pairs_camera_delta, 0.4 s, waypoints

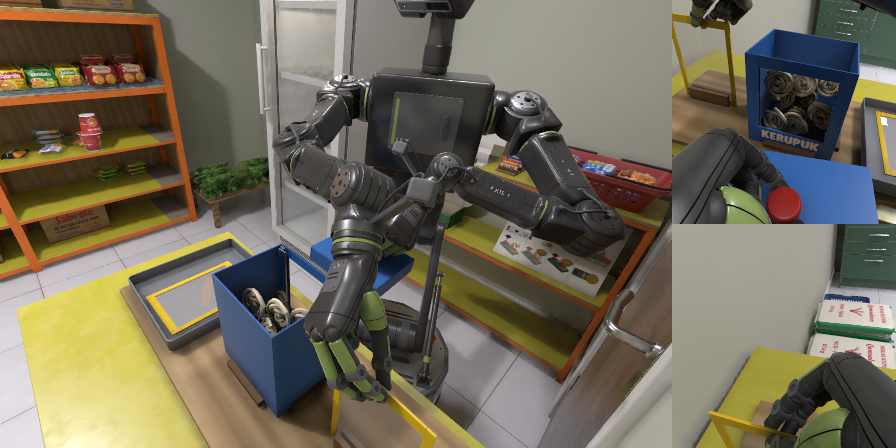R 43 170 354, 40 92 2, -73 33 -61, 0, tips 15 39 124, 23 52 125, 6 52 125, -9 41 58, -21 40 52. L 56 46 689, -66 55 50, 22 -50 84, 9, tips 15 -31 124, 15 -65 125, 7 -45 63, -10 -43 56, -22 -42 51. Base. Camera 1360, 5 -86 -51

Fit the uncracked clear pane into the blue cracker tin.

R: position x=-2 y=+0 z=+0 rotation rx=+0.0 ry=+0.1 rz=+0.0 thumb thumb_x=+2 thumb_y=+18 thumb_z=-7 index index_x=-2 index_y=-7 index_z=-3 middle middle_x=+0 middle_y=-9 middle_z=-4 ring ring_x=+0 ring_y=+0 ring_z=+0 little little_x=+0 little_y=+0 little_z=+0 | L: position x=+0 y=+0 z=+0 rotation rx=-0.2 ry=+0.3 rz=-0.1 grip=-9 thumb thumb_x=+3 thumb_y=-16 thumb_z=-5 index index_x=+2 index_y=+14 index_z=-4 middle middle_x=+0 middle_y=+0 middle_z=+0 ring ring_x=+0 ring_y=+0 ring_z=+0 little little_x=+0 little_y=+0 little_z=+0 | base forward=+0 left=+0 turn_left=+0.0
